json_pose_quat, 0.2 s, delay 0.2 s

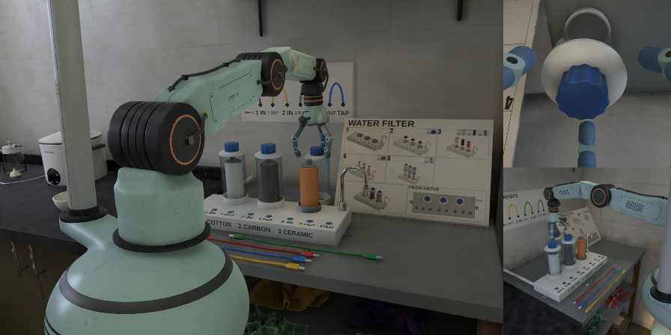R 681 205 173, 2 -2 -100, 24 97 -2, 94, tips 0 -55 146, 48 28 147, -48 28 147. Base. Camera -372 -605 495, 66 70 -27, 71 -70 -6
{"arm": {"position": [0.681, 0.205, 0.173], "rotation": [0.009, 0.123, 0.992, -0.009], "gripper": 0.094, "thumb": [0.000, -0.055, 0.146], "index": [0.048, 0.028, 0.147], "middle": [-0.048, 0.028, 0.147]}, "base": [0.000, 0.000, 0.000]}

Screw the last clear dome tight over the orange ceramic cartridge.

{"arm": {"position": [0.682, 0.204, 0.146], "rotation": [0.010, 0.124, 0.992, -0.009], "gripper": 0.095}}
